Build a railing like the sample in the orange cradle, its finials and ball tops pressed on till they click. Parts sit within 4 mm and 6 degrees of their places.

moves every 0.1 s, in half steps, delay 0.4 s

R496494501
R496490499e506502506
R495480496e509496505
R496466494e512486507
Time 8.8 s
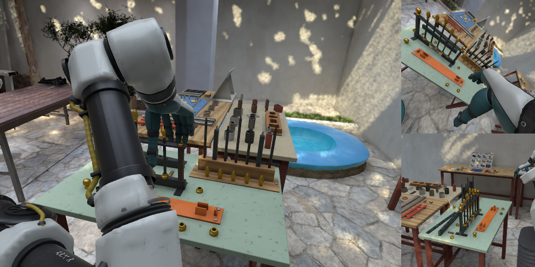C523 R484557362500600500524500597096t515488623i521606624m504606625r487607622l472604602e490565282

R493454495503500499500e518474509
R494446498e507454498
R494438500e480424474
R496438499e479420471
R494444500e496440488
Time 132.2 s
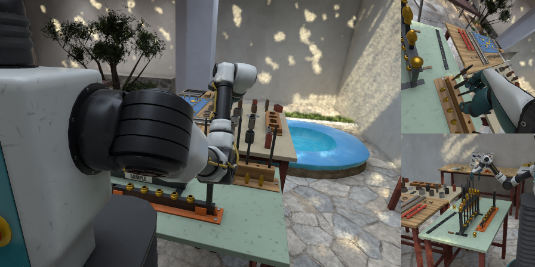C523 R525578467504600502465500594039t515520625i521574626m504574625r488575622l472577609e513581387

R490516556500540500500
R489518553502538501500
R490522545502534501500
R491520535502528501500
R494520523502522501500
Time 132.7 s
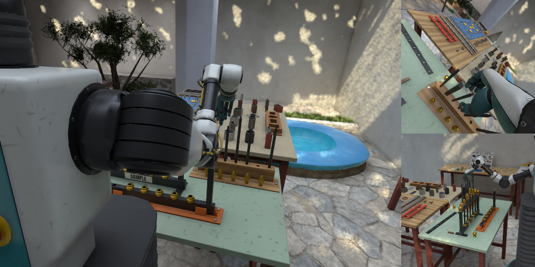C523 R524581483502600500498500600039t515520625i521574626m504574625r488575622l472577609e502574396

R495516515500514500500
R497512508500508500500
R499504502
R498500499
hold
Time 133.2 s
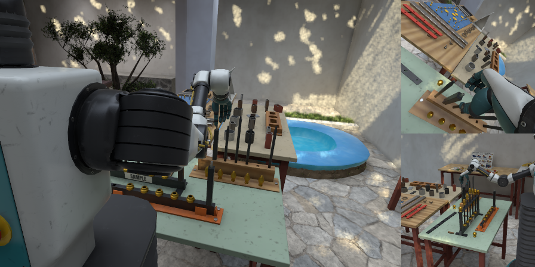C523 R522586493500600500523500597039t515520625i521574626m504574625r488575622l472577609e496569400

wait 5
R499496496
hold
hold
hold
R497508497t500506500i500495500m500495500r500494500l501495500
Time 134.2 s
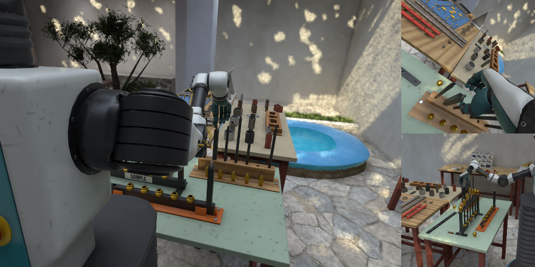C523 R522588494500600500525500597039t515520625i521574626m504574625r488575622l472577609e495568400

R497522497
R497536497t500506500i500494500m500495500
R499538497t500505500i500494500m500495500r500494500l500496500
R499532497t500505500i500494500m500495500r500494500l500495500
R499522497t500505500i500494500m500495500r500494500
R497508497t500505500i500494500m500494500r500494500l500495500
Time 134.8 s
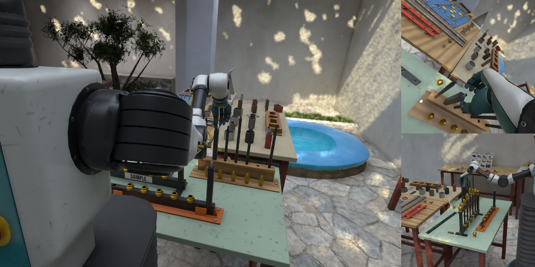C523 R522590494500600500525500597032t515524625i521570626m504571626r488570622l473573609e495570399

R497502497t500505500i500496500m500495500r500494500l500495500
Rt500500499i500500499m500497500r500494500l500495500
Rt501510497i500495498m500498499l500493500
Rt502519494i500490497m500496498
Rt502525491i500487496m500495497
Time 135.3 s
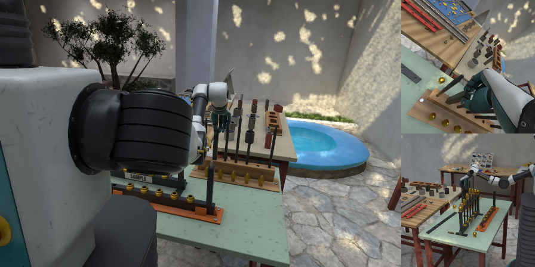C523 R523598494500600500525500597018t515530625i521563626m504563626r488562622l473567609e495573398

Rm500494497
Ri499485495m501492497r500499500
hold
R499492497
R499486497
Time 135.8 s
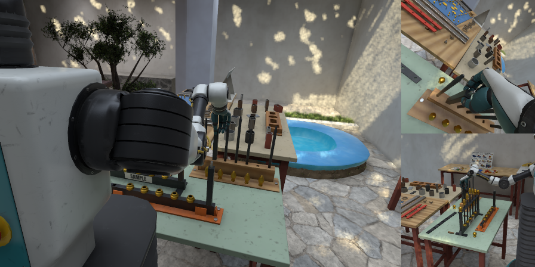C523 R523598494500600500525500597015t515533624i521562626m504563626r488556622l472558609e495573397

R498474499
R496460499
R498448495501502498500
R500436489
R502430482
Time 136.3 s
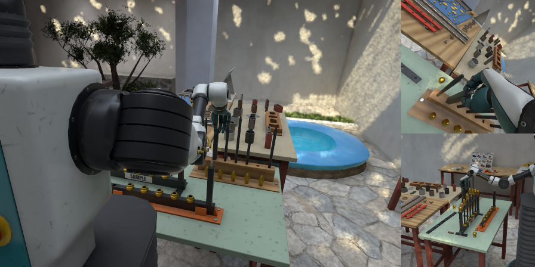C523 R523597494500600500525501597015t515533624i522562626m505563626r488555622l472558609e495573398

R508428471500502500500
R512428460500506500500
R518430449500508500500
R527434444498510499500
R538440442498510499500t503521492m500491496
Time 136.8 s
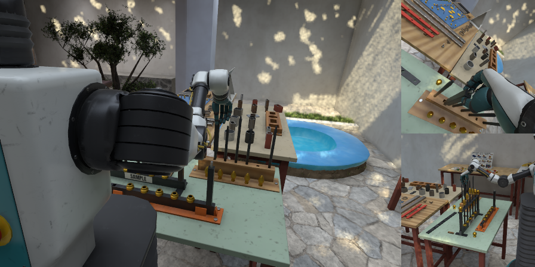C523 R523584491501600500526500597015t515533624i522562626m505563626r488555622l472558609e495570399

R553444447500512500500
R565450456499512502500
R578456462499512502500
R588462468498512499500
R598466472498512499500
